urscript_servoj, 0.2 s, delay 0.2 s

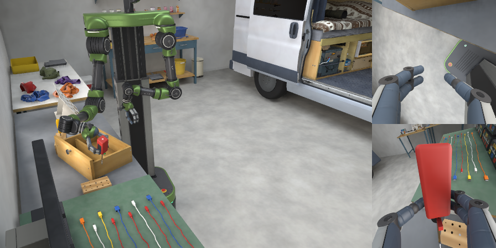R joints 31 19 82 74 -106 36, 644 -315 264, 72 44 -54, 43 -89 -16, 34, tips 0 -22 142, 12 29 148, -12 29 148. L joints -87 -13 121 11 -101 116, 137 -57 152, 43 19 -88, -79 -40 -47, 39, tips 0 29 145, 12 -28 147, -12 -28 147. Torso joints 707. Base. Camera 2064 -385 1045, -84 32 -43, 36 93 -1
servoj([0.5330, 0.3310, 1.4291, 1.2977, -1.8529, 0.6258]) # right
rq_move(185) # right
set_thumb([0.000, -0.022, 0.142]) # right
set_index([0.012, 0.029, 0.148]) # right
set_middle([-0.012, 0.029, 0.148]) # right
servoj([-1.5179, -0.2255, 2.1049, 0.1882, -1.7698, 2.0209]) # left
rq_move(175) # left
set_thumb([0.000, 0.029, 0.145]) # left
set_index([0.012, -0.028, 0.147]) # left
set_middle([-0.012, -0.028, 0.147]) # left
set_torso([0.707])
set_base([0.000, 0.000, 0.0000])

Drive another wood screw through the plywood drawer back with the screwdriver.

servoj([0.2965, 0.3829, 1.4207, 1.0908, -1.8827, 0.9678]) # right
rq_move(216) # right
set_thumb([0.000, 0.018, 0.117]) # right
set_index([0.012, -0.009, 0.132]) # right
set_middle([-0.012, -0.010, 0.131]) # right
servoj([-1.5189, -0.2255, 2.1047, 0.1880, -1.7693, 2.0217]) # left
set_thumb([0.000, 0.028, 0.145]) # left
set_base([0.000, 0.000, 0.0001])
